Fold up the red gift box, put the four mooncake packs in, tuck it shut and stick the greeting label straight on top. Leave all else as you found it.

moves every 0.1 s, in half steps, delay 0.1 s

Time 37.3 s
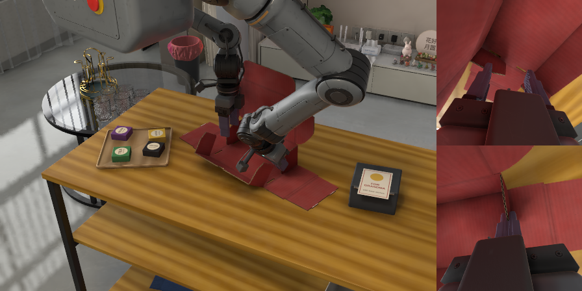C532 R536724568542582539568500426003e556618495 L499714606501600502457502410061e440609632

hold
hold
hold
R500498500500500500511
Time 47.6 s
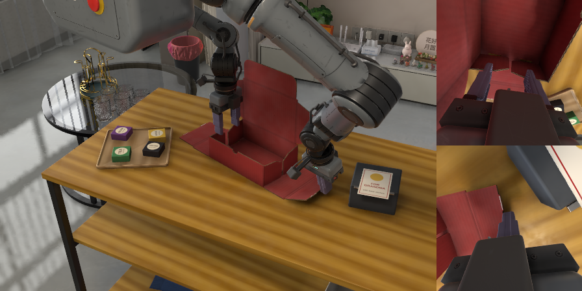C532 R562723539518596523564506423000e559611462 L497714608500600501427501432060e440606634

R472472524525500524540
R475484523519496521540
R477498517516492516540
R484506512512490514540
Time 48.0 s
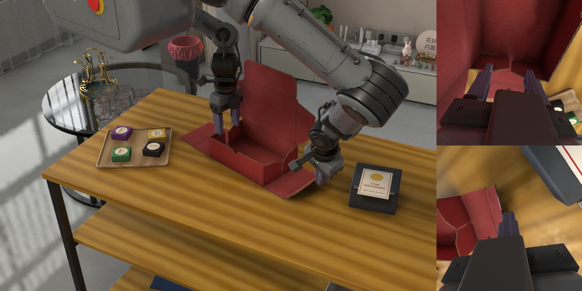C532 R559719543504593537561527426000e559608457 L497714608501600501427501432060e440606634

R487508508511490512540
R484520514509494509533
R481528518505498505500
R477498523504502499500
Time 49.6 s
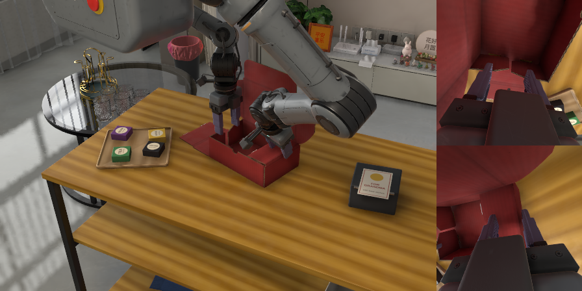C532 R535711570525587543567517427044e551621471 L497714608501600501427501432060e440606634

R507526507499502480500
R507532505499502482500
R507536507496502483500
R505534505496500487500
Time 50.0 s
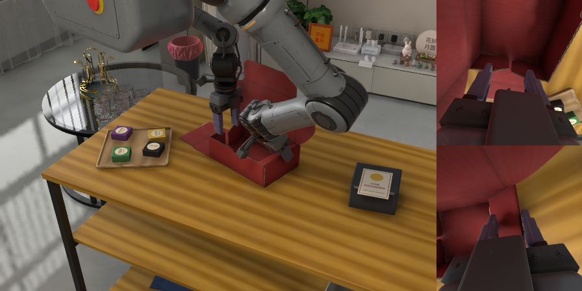C532 R536716572538583541567505426045e550624479 L497714608500600500427501432060e440606634

R508530501493500491500
R511524493491500493500
R512520486488500488473
R517516478480500481500
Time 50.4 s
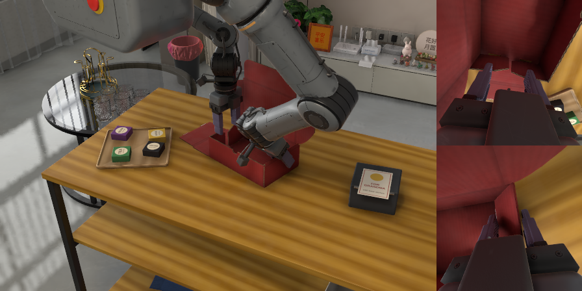C532 R538722572544582537568496426045e547626485 L497714608500600500427501432061e440606634

R517512478476500481500
R517512478482500485500
R519510476487502490500
hold
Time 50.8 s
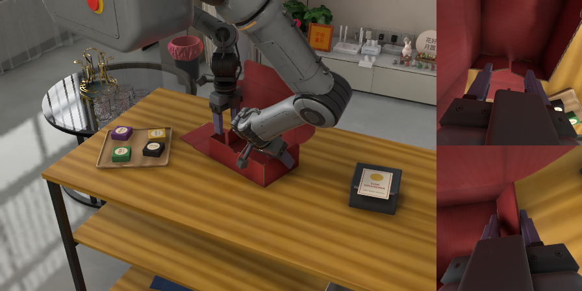C532 R539723572551580530567484428038e546627490 L497714608501600500426501432061e440606634

hold
hold
hold
hold
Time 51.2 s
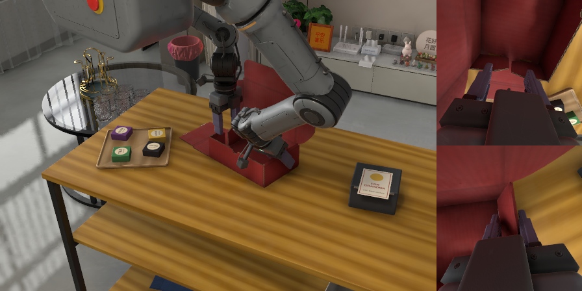C532 R539723571552581529567483428034e545627490 L497714608501600500426501432061e440606634

hold
hold
hold
hold
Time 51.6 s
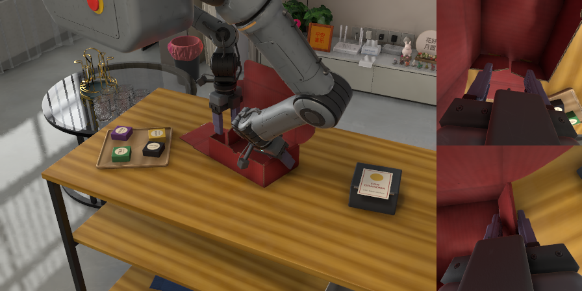C532 R539723571552581529567483428030e546627490 L497714608501600500426501432061e440606634

hold
hold
hold
hold
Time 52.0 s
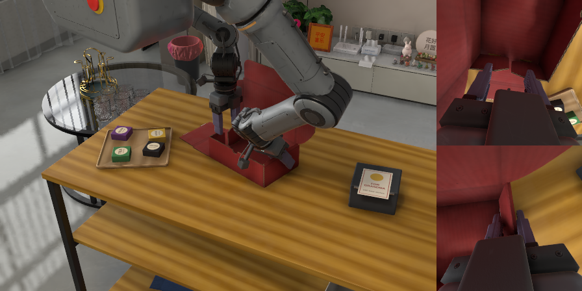C532 R539723571552581528567482428027e546627489 L497714608501600500426501432061e440606634

hold
R510508489
hold
hold
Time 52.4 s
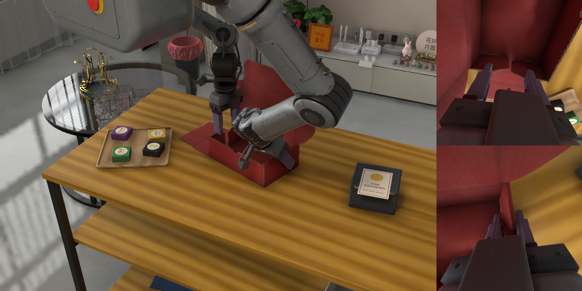C532 R540723570552581528567482428026e546627490 L497714608500600500426501432061e440606634

hold
hold
R507506491497502495490
hold
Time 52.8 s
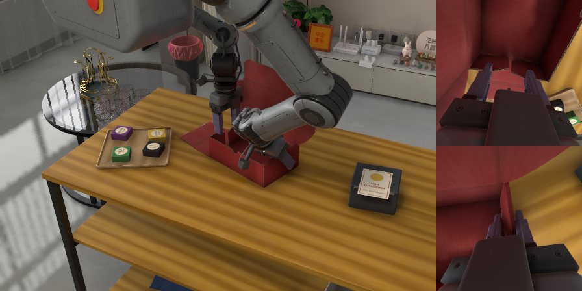C532 R540723570552581528567481428025e545627490 L497714608500600500426501432061e440606634

hold
hold
hold
R505506493497502495490
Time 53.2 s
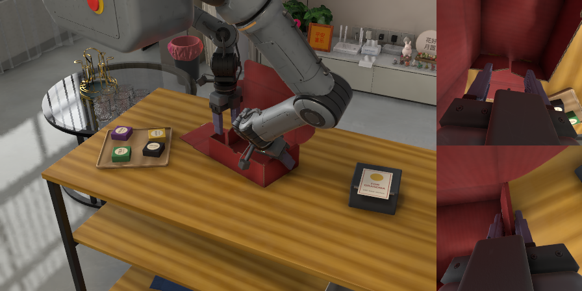C532 R540723570552581528567481428023e545627489 L497714608500600500426501432061e440606634

hold
hold
hold
hold
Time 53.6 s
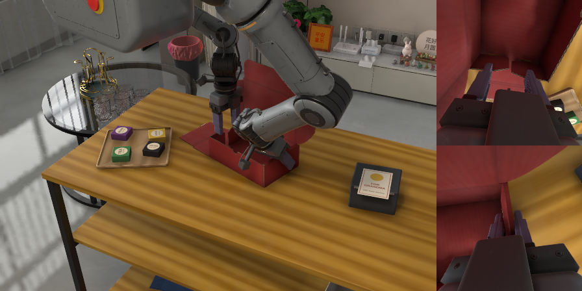C532 R540723570552581528567482428021e545627489 L497714608500600500426501432061e440605634

R505514495497500495506
R505522495
R505530495
R505538493495502495506
